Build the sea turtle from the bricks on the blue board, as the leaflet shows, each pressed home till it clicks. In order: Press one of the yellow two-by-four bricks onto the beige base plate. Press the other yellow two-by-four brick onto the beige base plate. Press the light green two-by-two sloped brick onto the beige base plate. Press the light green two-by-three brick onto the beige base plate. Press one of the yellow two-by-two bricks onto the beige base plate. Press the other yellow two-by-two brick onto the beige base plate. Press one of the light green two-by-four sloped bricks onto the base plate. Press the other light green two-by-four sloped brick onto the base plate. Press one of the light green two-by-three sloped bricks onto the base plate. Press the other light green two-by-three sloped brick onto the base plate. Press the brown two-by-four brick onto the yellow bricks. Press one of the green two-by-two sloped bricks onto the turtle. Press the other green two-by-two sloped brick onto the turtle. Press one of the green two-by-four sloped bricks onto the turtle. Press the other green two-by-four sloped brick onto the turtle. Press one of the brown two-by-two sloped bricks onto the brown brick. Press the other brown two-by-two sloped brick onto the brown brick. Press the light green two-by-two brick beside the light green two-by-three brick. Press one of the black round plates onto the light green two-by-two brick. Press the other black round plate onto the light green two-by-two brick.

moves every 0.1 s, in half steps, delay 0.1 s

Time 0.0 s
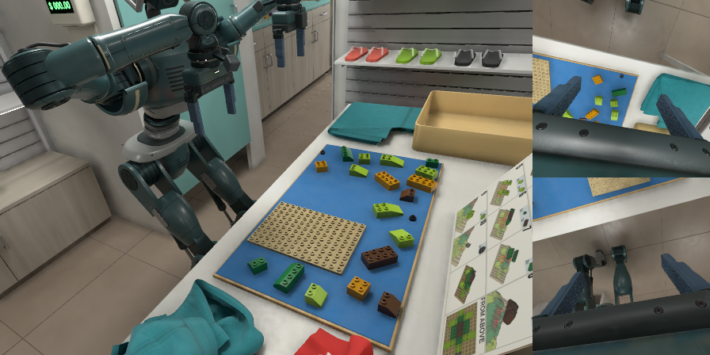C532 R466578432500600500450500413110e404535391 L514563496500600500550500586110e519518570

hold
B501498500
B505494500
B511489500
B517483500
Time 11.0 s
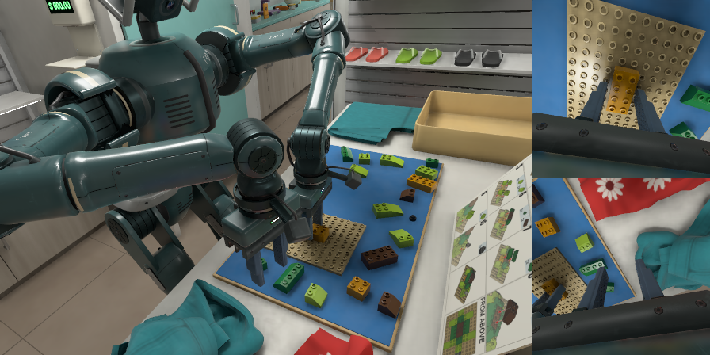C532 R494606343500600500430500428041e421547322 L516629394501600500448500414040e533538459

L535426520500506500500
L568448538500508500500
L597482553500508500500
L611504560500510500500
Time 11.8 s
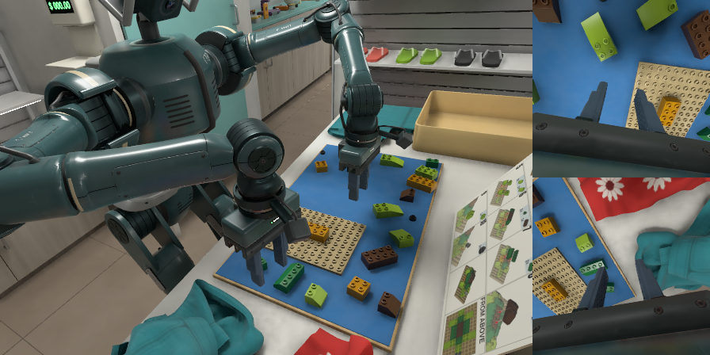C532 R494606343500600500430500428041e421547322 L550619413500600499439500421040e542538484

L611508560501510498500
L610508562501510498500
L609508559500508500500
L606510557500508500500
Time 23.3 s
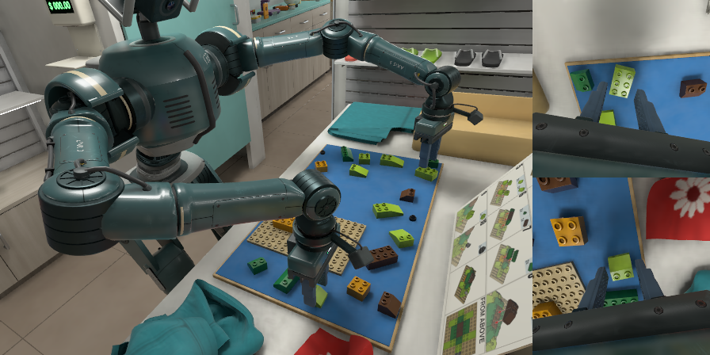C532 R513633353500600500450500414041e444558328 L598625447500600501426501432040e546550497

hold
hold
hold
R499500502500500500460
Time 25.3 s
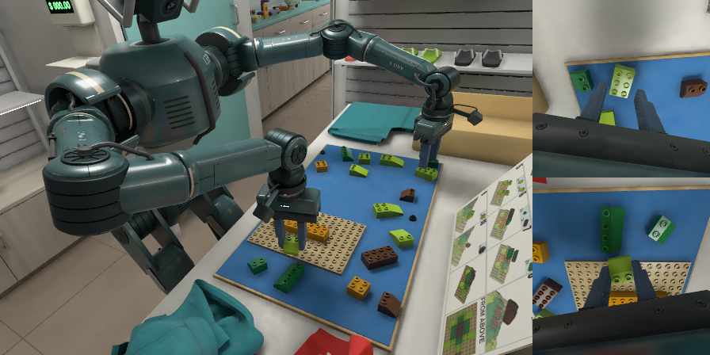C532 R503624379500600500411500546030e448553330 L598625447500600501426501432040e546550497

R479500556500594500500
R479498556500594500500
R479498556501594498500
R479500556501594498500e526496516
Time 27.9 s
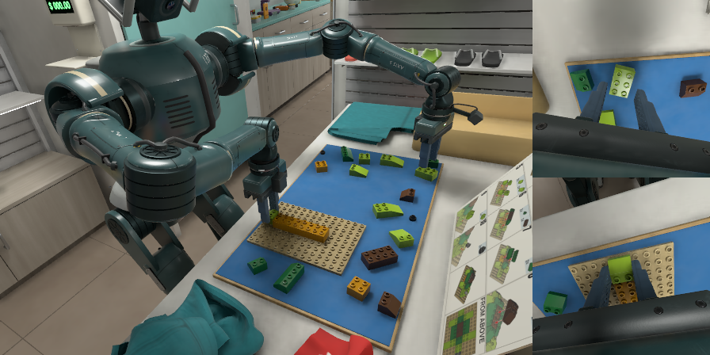C532 R492630409500600501551499586030e463559341 L598625447500600501426501432040e546550497

R500514500 L503512499498502499500
R500522500 L503522497497504501500
R500530500500500500500 L503530499
R501534498 L501534498
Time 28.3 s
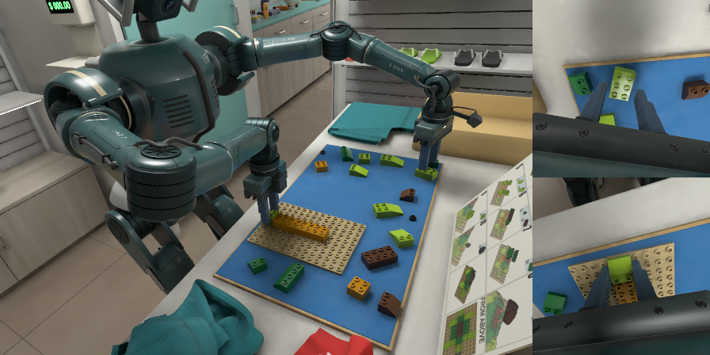C532 R492631409500600501551499586030e463559341 L598628447500600500425500434040e546553496

R501536498 L503530499
R500522500 L503520499
R500512500 L501510498
R500502500e500496500
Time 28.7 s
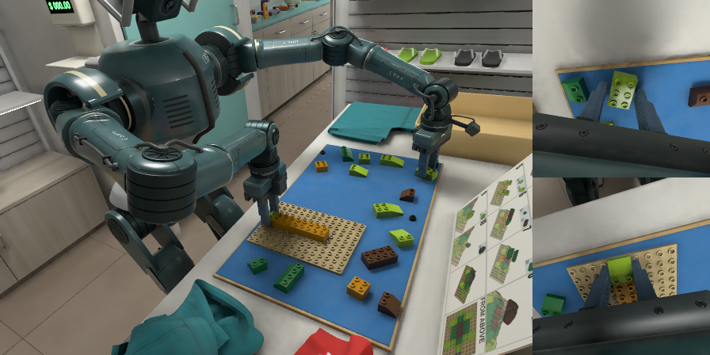C532 R492632409501600501551499586030e463560341 L599633447500600500425500434040e546555495

R500498500e500494500
Re500496500
hold
hold
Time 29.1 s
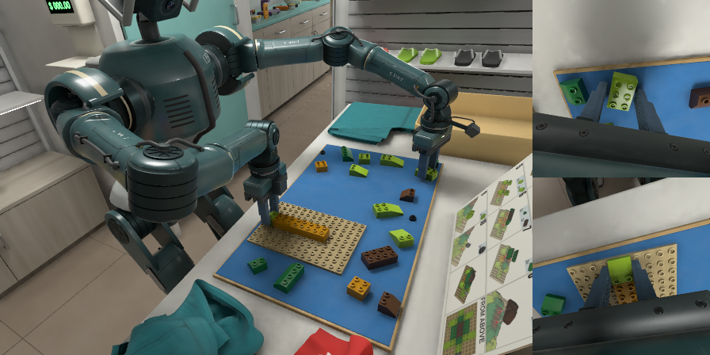C532 R492632409500600501551499586030e463559341 L599633447500600500425500434040e546555495

hold
hold
R500500500500500500510 L500500500500500500460
hold
hold
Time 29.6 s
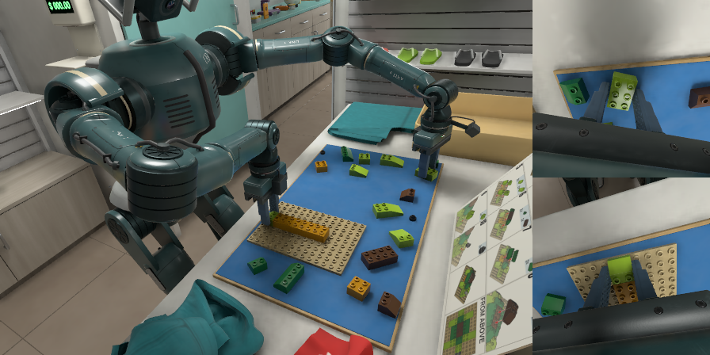C532 R492632409500600501551499586040e463559341 L599633447500600500425500434031e546555495

hold
R500490500 L500492500
R500474500 L497478497
R500448485501490498500 L480464482500498500500
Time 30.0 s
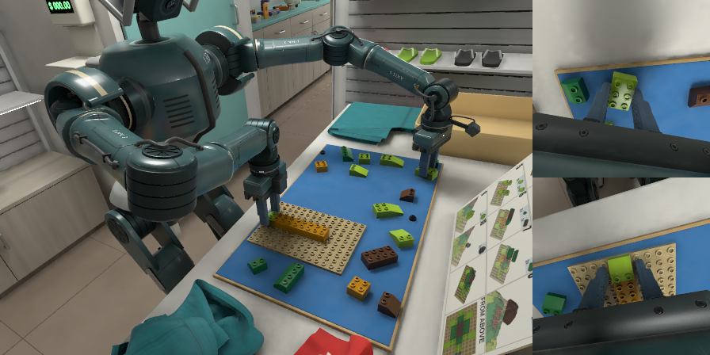C532 R492629409500600501551499586040e463557341 L598631447500600500425500434030e546554496

R501424461500474500500 L453456459500494500500
R501422426500460500500 L427464438500490500500e496458494
R501442393500452500500 L413480425500490500500
R501464373500448500500 L405494419502488501500
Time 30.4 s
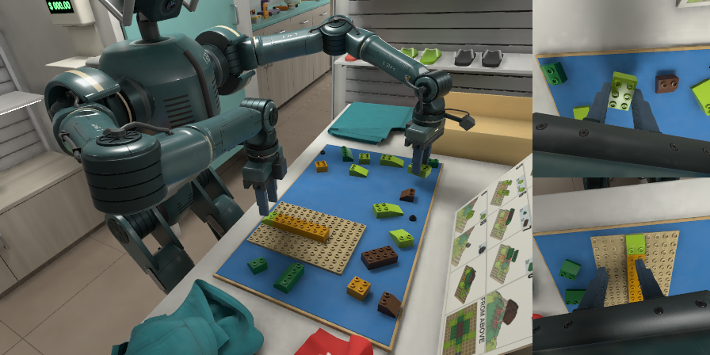C532 R492615395501600501528499596040e450550332 L585624435501600500429500429030e545546495

R502472367497448501500e403488453 L404500416502488501500
R504472367497446501500e412488466 L404500416500488500500
R504472367497446501500 L404498416499488502500
R503474369498448499500 L402498415499488502500
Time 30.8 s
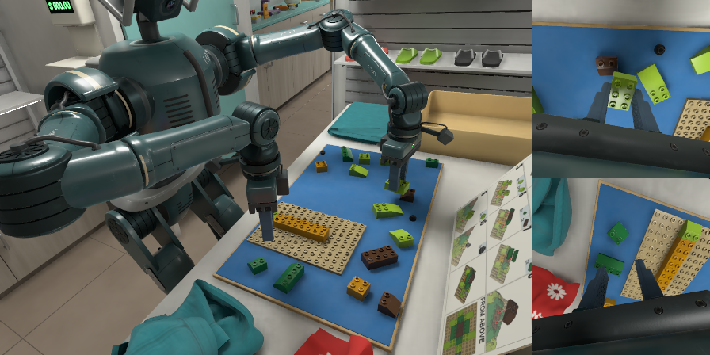C532 R493609367500600500491500600040e431548324 L565624418501600500436501423030e544543485

R502476376500450500500 L404498416500488500500
R502482395500460500500 L403498418500488500500
R501492426498474499500 L404498416499488502500e473490424
R501500459497486501500 L407500420499488502500
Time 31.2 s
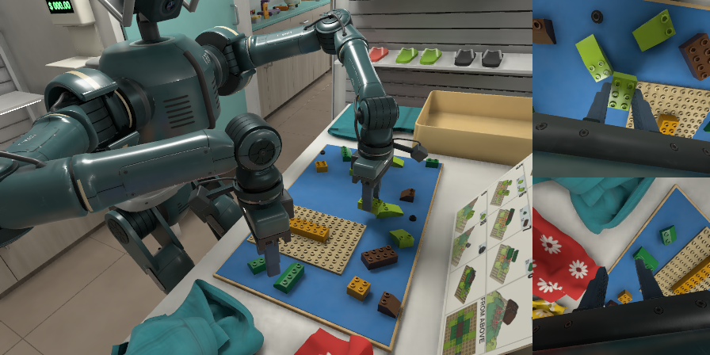C532 R494605345501600501464499593040e421549321 L545623400500600501443501418030e539541470

L412502424500488500500
R501502498 L427506438500492500500
L453512459500496500500
L477512478
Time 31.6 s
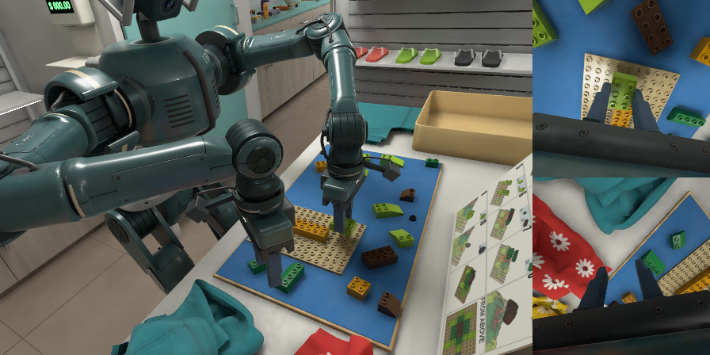C532 R494606343500600500461500592040e421549321 L530624387500600501448501415030e533542457

L493508492
hold
hold
L500500500
hold
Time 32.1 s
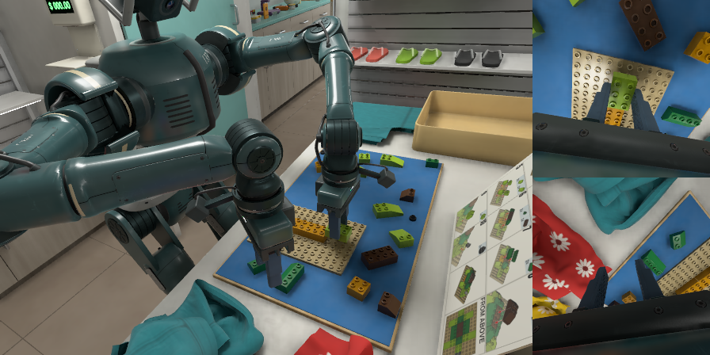C532 R494606343500600500461500592040e421549321 L529625386500600501448501415030e533543456

hold
L499504502498498499500
L498506504
L498512504
L498516504
L497516501
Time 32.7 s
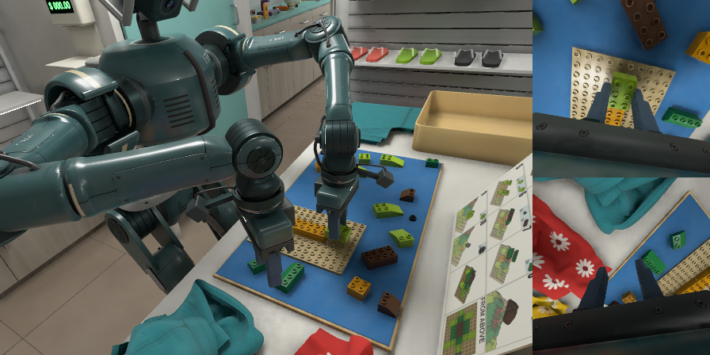C532 R494606343500600500461500592040e421549321 L528627387501600500449500414030e533543456

L498514499
L500510500
L499506502
L500506500
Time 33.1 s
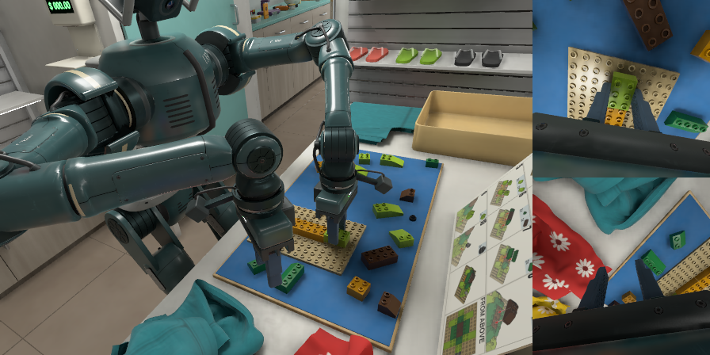C532 R494606343500600500461500592040e421549321 L528630387501600500449500414030e533544456

L500508500
L500514500
L500520500
L500528500
